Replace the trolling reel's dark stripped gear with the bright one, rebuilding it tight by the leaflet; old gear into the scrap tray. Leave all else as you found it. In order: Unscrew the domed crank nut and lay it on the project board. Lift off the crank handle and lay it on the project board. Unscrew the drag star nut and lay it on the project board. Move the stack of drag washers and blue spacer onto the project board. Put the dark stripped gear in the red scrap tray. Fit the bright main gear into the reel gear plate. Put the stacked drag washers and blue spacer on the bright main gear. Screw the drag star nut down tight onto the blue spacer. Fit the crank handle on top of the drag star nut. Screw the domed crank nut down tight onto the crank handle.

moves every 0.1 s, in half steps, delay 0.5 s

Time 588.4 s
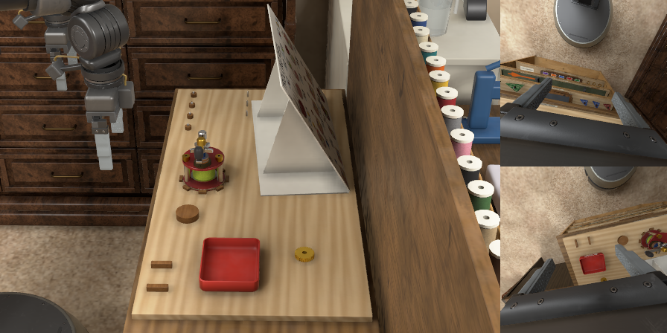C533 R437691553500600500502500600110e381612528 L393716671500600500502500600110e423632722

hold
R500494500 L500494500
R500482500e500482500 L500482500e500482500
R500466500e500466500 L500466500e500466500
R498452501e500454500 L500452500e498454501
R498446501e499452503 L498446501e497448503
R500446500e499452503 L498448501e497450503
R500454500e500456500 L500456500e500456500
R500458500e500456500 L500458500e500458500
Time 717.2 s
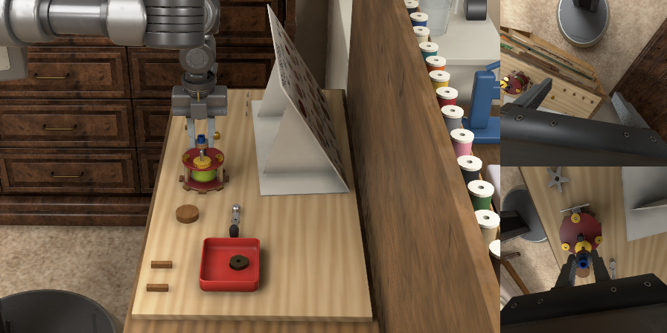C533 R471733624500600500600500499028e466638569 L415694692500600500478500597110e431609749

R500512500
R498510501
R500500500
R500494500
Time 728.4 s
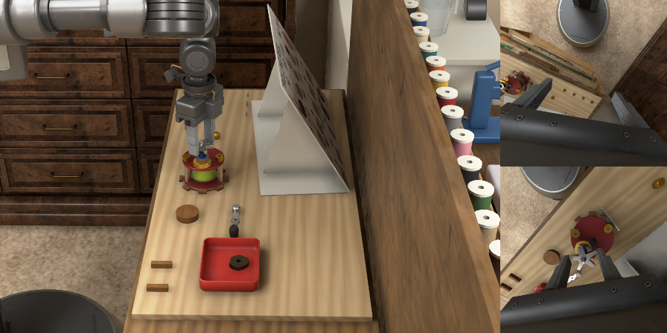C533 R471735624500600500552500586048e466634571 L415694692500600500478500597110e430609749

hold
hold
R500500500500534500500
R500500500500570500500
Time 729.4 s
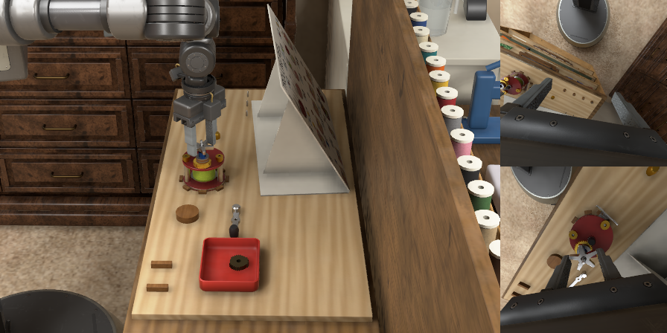C533 R471735624500600500576500566048e466636571 L415694692500600500478500597110e430609749

R500502500500622500500e500508496
R500502500500620500500
R500502500500622500500
R500502500500622500500
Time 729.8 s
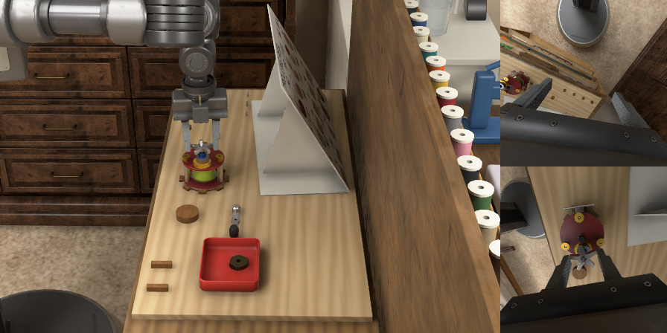C533 R471735624500600500599500488048e466638569 L414694692500600500478500597110e430609749

R500502500500620500500e500504500
R500502500500620500500e501486508
R500502500500622500500
R500502500500622500500
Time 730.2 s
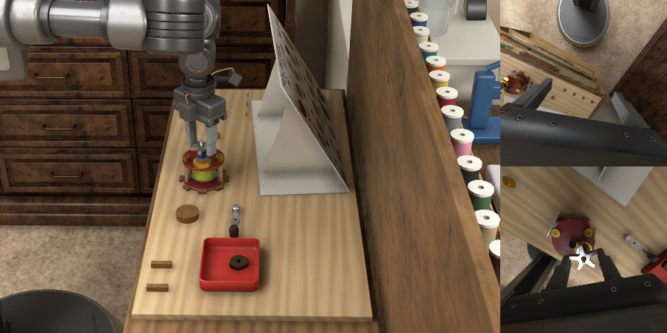C533 R471735624500600500556500417048e466641569 L415694692500600500478500597110e431609749

R500502500500620500500
R500502500500622500500e501500502
R500502500500622500500e501486508
R500502500500622500500
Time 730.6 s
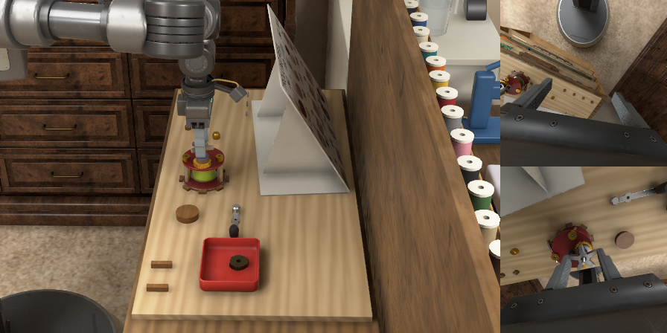C533 R471735623500600500475500403048e466640569 L414694692500600500478500597110e430609749

R500502500500622500500
R500502500500620500500e500508496
R500502500500620500500e501498502
R501502502500622500500e502488504
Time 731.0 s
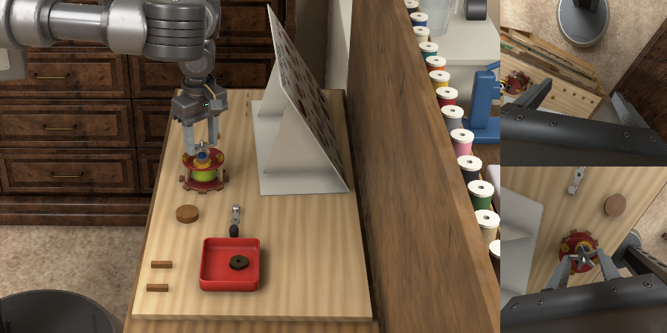C533 R471735623500600500410500456048e466640569 L414694692500600500478500597110e431609749

R501502502500622500500
R500502500500614500500
R500502500502574499500
R500502500500530500500
